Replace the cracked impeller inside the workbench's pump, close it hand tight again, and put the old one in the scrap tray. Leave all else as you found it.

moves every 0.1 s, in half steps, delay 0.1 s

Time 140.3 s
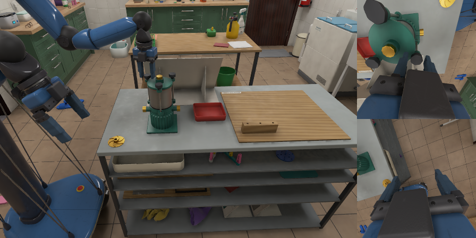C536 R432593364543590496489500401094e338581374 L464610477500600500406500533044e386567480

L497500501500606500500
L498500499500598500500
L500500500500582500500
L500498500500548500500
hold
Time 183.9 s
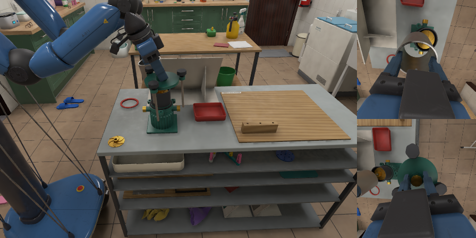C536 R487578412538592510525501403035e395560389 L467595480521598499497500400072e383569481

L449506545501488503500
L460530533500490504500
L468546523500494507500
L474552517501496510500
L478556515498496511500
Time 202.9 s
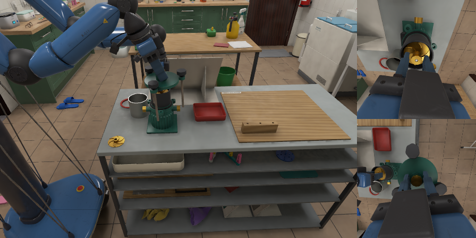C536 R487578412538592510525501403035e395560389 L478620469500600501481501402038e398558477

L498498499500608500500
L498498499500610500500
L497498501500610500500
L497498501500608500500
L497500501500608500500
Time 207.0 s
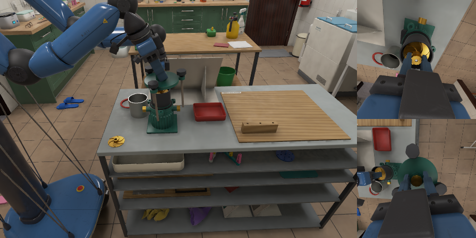C536 R487578412538592510525501403035e395560389 L478620469500600500520500402027e398558477

L499498502500390500500
L499498502499392502500
L499498502499392502500
L499498502500390500500
L499498502502390501500
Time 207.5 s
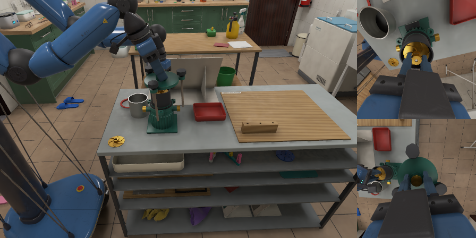C536 R487578412538592510525501403035e395560389 L478620469500600500595500468027e399557477

L499498502502390501500
L499498502502392501500
L499498502500392500500
L499498502500392500500
L499498502500402500500
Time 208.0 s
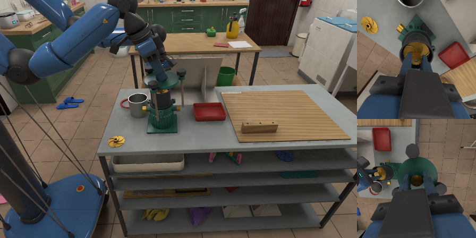C536 R487578412538592510525501403035e395560389 L479620469500600500575500566027e399558477

L499498502500420500500
L499498502500454500500
L499498502500484500500
hold
hold
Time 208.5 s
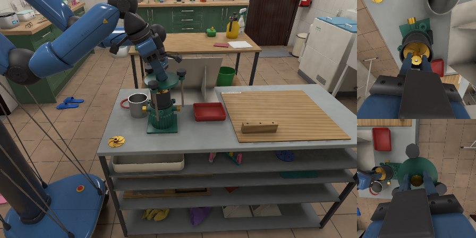C536 R487578412538592510525501403035e395560389 L479620469500600500535500594027e399558477

L499498502500502500514
L499498502500502500511
hold
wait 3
L498498499500508500500
L497498498500546500500
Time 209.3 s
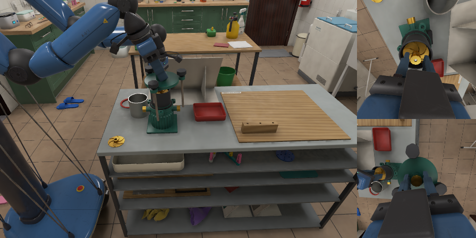C536 R487578412538592510525501403035e395560389 L479620470500600500536500593038e399558477

L497498498500588500500
L497498501500606500500
L497498501500608500500
L497498501500610500500
L498500499500610500500
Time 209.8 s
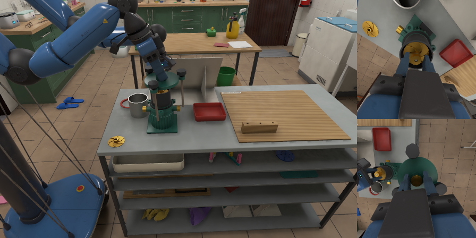C536 R487578412538592510525501403035e395560389 L478620469500600500590500543038e399557477

L500500500500608500500
L499498502500608500500
L497498501500610500500
L497498501500610500500
L498498499498608499500
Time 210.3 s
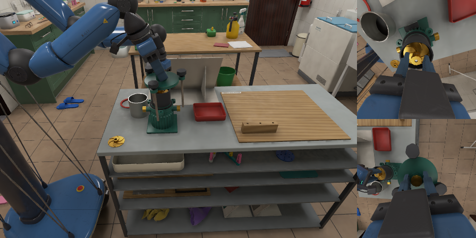C536 R487578412538592510525501403035e395560389 L479620469500600501582500443038e399558477

L498498499500608500500
L497498501500610500500
L497498501500610500500
L499498502500608500500
L498498499500608500500
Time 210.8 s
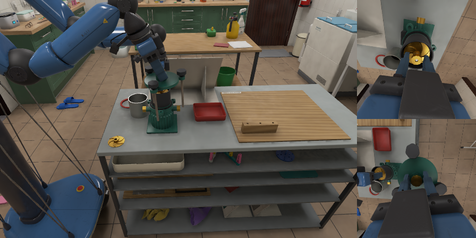C536 R487578412538592510525501403035e395560389 L478620469500600500492500400038e398558477

L498498499500608500500
L498498499500610500500
L498498499500610500500
L497498501500608500500
L497498501500608500500
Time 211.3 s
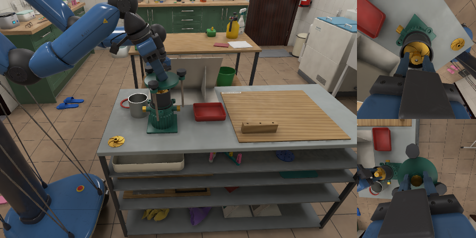C536 R487578412538592510525501403035e395560389 L479620469500600500410500457038e399558477

L499498502498610499500
L500500500498610499500
L498498499500608500500
L498498499500608500500
L498498499500606500500
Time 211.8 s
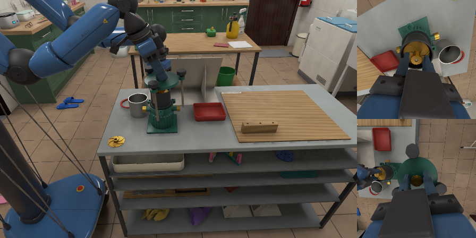C536 R487578412538592510525501403035e395560389 L479620469500600500418500557038e399557477

L497498501499596497500
L497498501498580499500
L497500501500548500500
hold
hold
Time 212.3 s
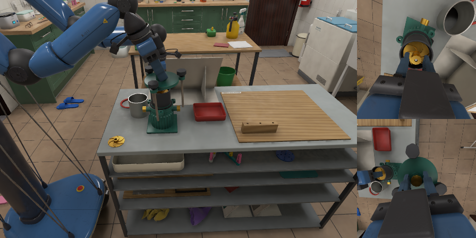C536 R487578412538592510525501403035e395560389 L479620469500600500482500598038e399557477

L498498499500500500463
hold
hold
L499498502
hold
hold
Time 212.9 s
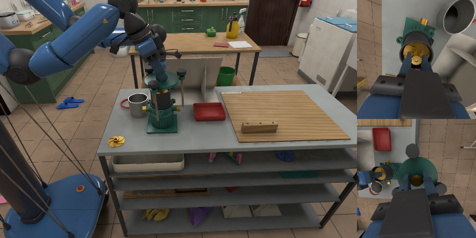C536 R487578412538592510525501403035e395560389 L479620469500600500483500599027e399557477

L499498502500492500500
L499498502500454500500
L499498502500412500500
L499498502500394500500
L499498502500390500500
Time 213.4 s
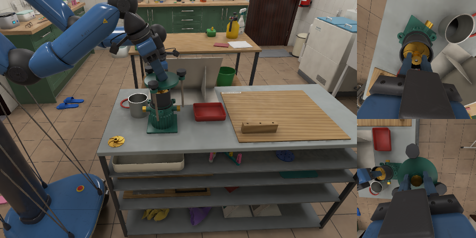C536 R487578412538592510525501403035e395560389 L479620469500600500451500587027e399557477

L499498502500390500500
L499498502502390501500
L499498502502390501500
L499498502500392500500
L499498502500390500500
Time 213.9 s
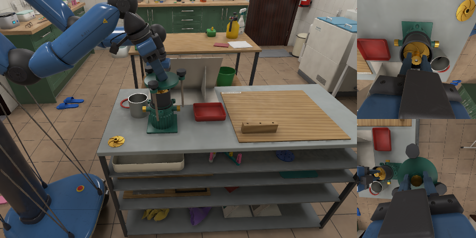C536 R487578412538592510525501403035e395560389 L479620469500600500400500501027e399558477

L499498502502390501500
L499498502502392501500
L499498502500392500500
L499498502500390500500
L499498502500390500500
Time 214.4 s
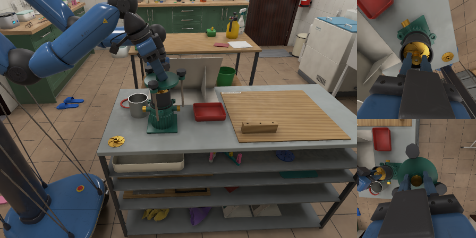C536 R487578412538592510525501403035e395560389 L478620469500600500449500414027e399558477

L499498502500390500500
L499498502500390500500
L499498502500392500500
L499498502500392500500
L499498502500390500500
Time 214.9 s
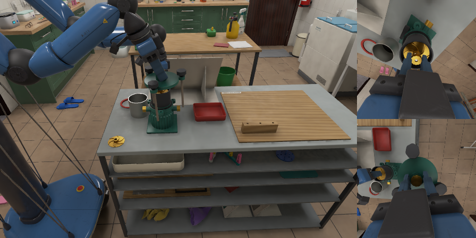C536 R487578412538592510525501403035e395560389 L478620469500600500549500413027e399558477

L499498502500390500500
L499498502500390500500
L499498502500392500500
L499498502500392500500
L499498502500390500500
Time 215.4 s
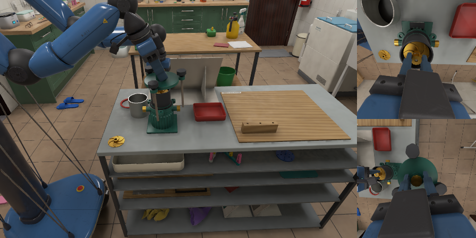C536 R487578412538592510525501403035e395560389 L479620469500600500600500499027e399558477

L499498502499390502500
L499498502499394502500
L499498502500404500500
L499498502500420500500
L499498502500452500500
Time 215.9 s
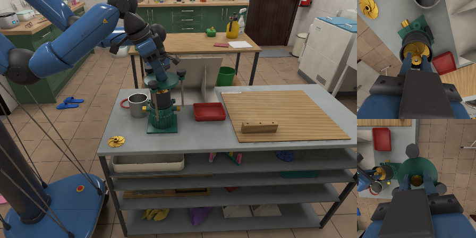C536 R487578412538592510525501403035e395560389 L479620469500600500555500584027e399558477

hold
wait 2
L499498502500500500515
L499498502500500500511
hold
hold
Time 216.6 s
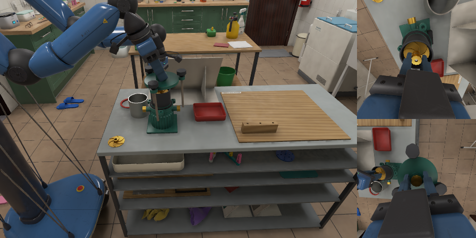C536 R487578412538592510525501403035e395560389 L479620469500600500535500594027e399558477

hold
hold
L497498498500526500500
L497498498500570500500
L498498499500600500500
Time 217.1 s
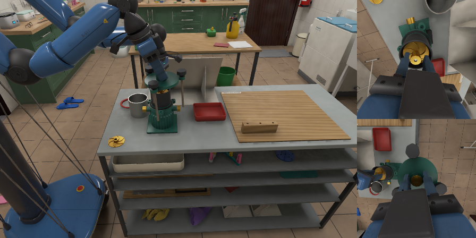C536 R487578412538592510525500403035e395560389 L479619469500600500543500590038e399558477

L497498501500608500500
L497498501500610500500
L497500501500610500500
L500498500500608500500
L498498499500608500500
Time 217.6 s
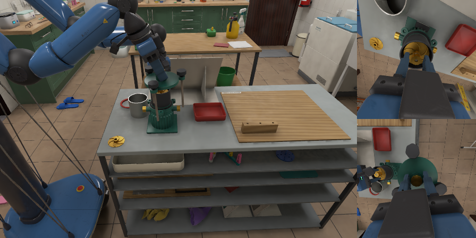C536 R487578412538592510525501403035e395560389 L478620469500600500599500512038e399558477

L498498499500610500500
L497498501500610500500
L499498502500608500500
L497498501500608500500
L497498501500610500500
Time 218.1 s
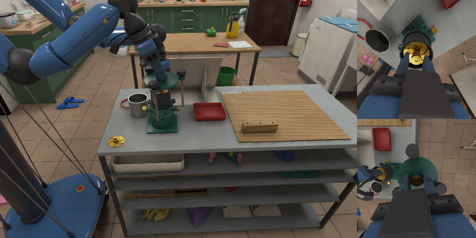C536 R487578412538592510525501403035e395560389 L479619469500600501560500420038e399558477

L498500499500610500500
L498500499500608500500
L498498499500608500500
L497498501500608500500
L499498502500610500500
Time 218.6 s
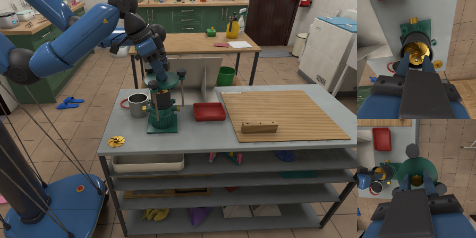C536 R487578412538592510525501403035e395560389 L479620469500600500461501408038e398558477

L499498502500610500500
L498498499500608500500
L498498499500608500500
L498498499500610500500
L497498501500610500500
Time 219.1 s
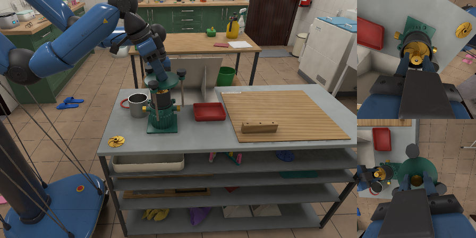C536 R487578412538592510525501403035e395560389 L479620469500600500401500487038e399558477

L497498501500608500500
L497498501498608499500
L498498499498610499500
L498498499500596500500
L500498500500572500500
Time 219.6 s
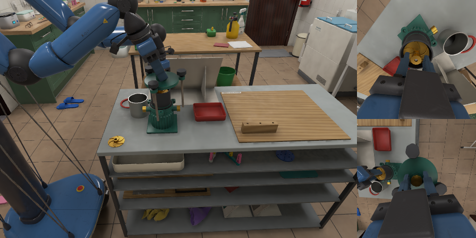C536 R487578412538592510525501403035e395560389 L478619469500600499439500579038e398558477

L499498502500544500500
L497498501500520500500
hold
hold
L498498499500498500463
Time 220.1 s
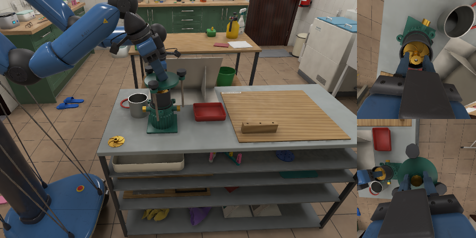C536 R487578412538592510525501403035e395560389 L479619469500600500473500596038e399557477

hold
hold
hold
hold
hold
L499498502501476498500
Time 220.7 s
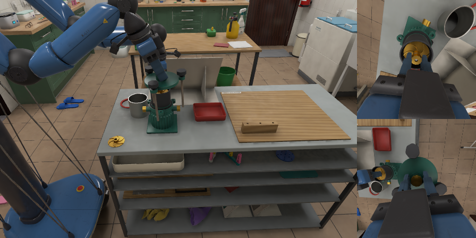C536 R487578412538592510525501403035e395560389 L479619469499600500472500596027e399557477

L499498502501432498500
L499498502500400500500
L499498502500392500500
L499498502500392500500
L499498502500390500500
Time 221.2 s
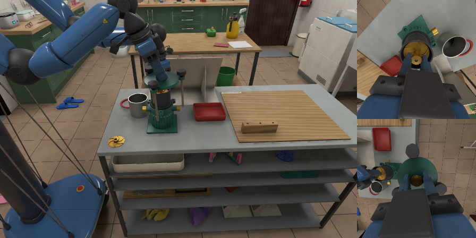C536 R487578412538592510525501403035e395560389 L479619469500600500419500559027e399558477

L499498502502390501500
L499498502502392501500
L499498502500392500500
L499498502500390500500
L499498502502390501500
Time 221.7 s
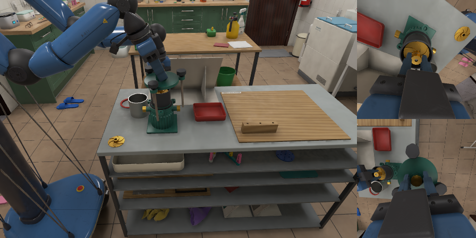C536 R487578412538592510525501403035e395560389 L478619469500600500408500460027e398558477

L499498502502390501500
L499498502500390500500
L499498502500392500500
L499498502500392500500
L499498502500390500500
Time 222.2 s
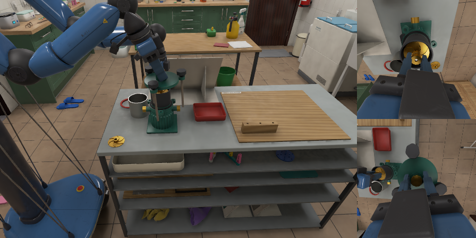C536 R487578412538592510525501403035e395560389 L478619469500600500489500401027e398558477

L499498502500390500500
L499498502500390500500
L499498502500392500500
L499498502500392500500
L499498502500390500500
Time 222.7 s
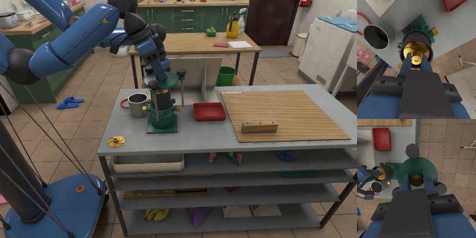C536 R487578412538592510525501403035e395560389 L478619469500600500580500440027e399558477

L499498502500390500500
L499498502500392500500
L499498502500390500500
L499498502500390500500
L499498502500392500500
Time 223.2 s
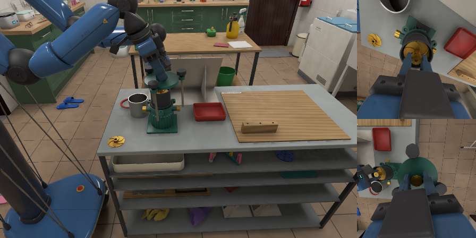C536 R487578412538592510525501403035e395560389 L479619469500600500596500530027e399558477

L499498502500404500500
L497500501500426500500
L497498501500454500500
L497498501500482500500
hold
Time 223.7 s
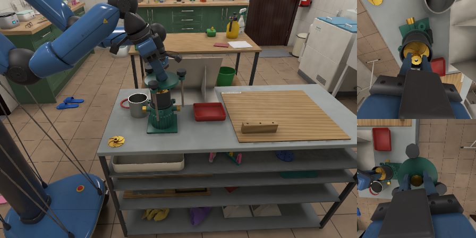C536 R487578412538592510525501403035e395560389 L479619469500600500538500593027e399558477

hold
L497476501
L497456501
L496462500
L493478500500504500500
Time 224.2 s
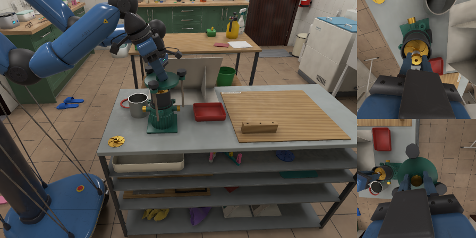C536 R487579412538592510525501403035e395560389 L479616469500600500536500593027e398558477

L485490503500520500500
L472500505500538500500
L455512506500560500500
L438520508500582500500
L427524511500594500500
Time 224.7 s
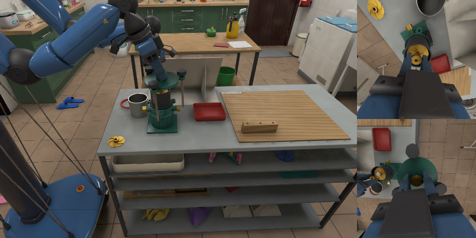C536 R487579412538592510525501403035e395560389 L472613470500600500561500579027e393563477

L424528512500598500500
L422538511499600502500
L422548511499602502500
L424558512500602500500
L425566510500600500500
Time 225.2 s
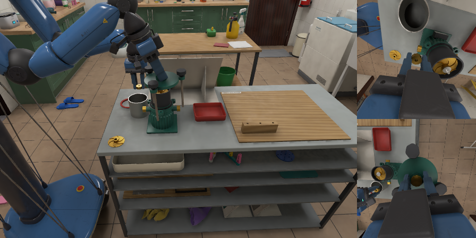C536 R487578412538592510525501403035e395560389 L452623473500600500600500497027e373574480

L428572509500598500500
L430576510500594500500
L434580511500590500500
L437580510500586500500
L439580509501584498500
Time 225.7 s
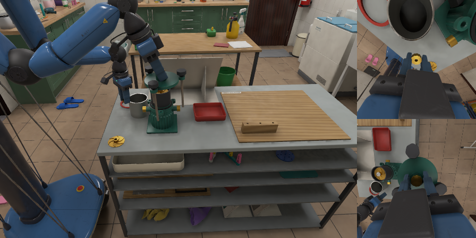C536 R487578412538592510525501403035e395560389 L433644476499600500558500419027e353580481

L442578508499578497500
L452562507500562500500
L465542505500544500500
L483520502500524500500
L495504501
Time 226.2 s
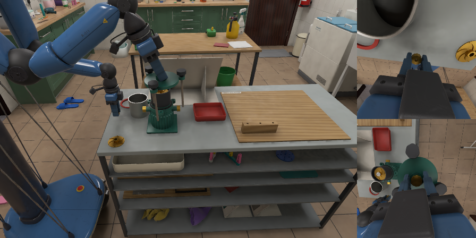C536 R487578412538592510525501403035e395560389 L419663478500600500498500400027e342581482

L498498499
hold
hold
hold
L497522501
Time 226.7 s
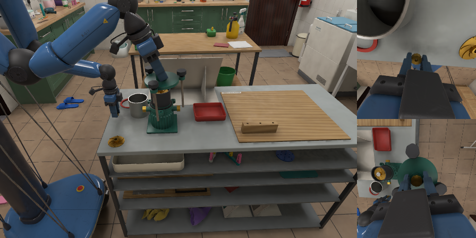C536 R487578412538592510525501403035e395560389 L418663478500600500494500400027e342581482

L497542501
L499540502
L500528500
L498514499
hold
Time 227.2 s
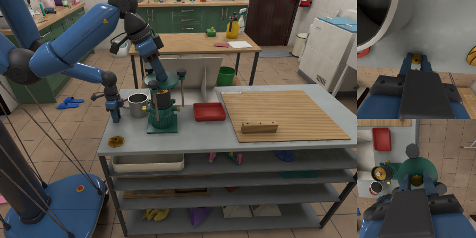C536 R487578412538592510525501403035e395560389 L418672478500600500495500400027e345581482

hold
L497502501500500500514
L497502501500500500511
hold
hold
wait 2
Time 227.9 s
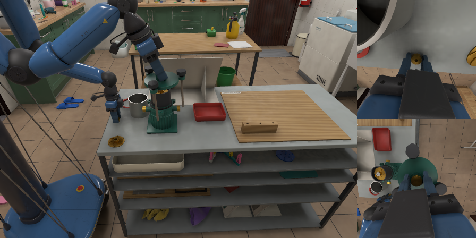C536 R487578412538592510525501403035e395560389 L418672478500600501494501400036e345581482

hold
hold
L503470499
L508440498
L525424496500500500497
L541420493500500500497
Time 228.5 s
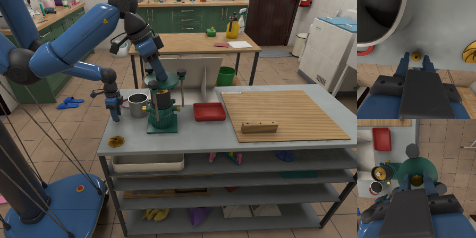C536 R487578412538592510525501403035e395560389 L419666478500600500495500400038e343581482

L552416493500498500500
L555418492
L559418490500498500500
L561420491
L562424492500498500500
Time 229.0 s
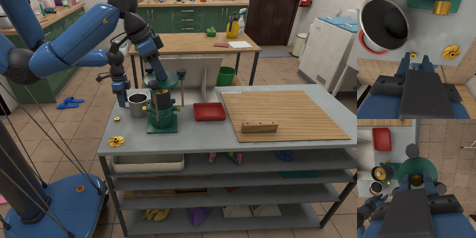C536 R487578412538592510525501403035e395560389 L433643476500600500496500400035e353580481

L566428489
L571432488500498500500
L576436488
L580442488500498500500
L583448488500496500500
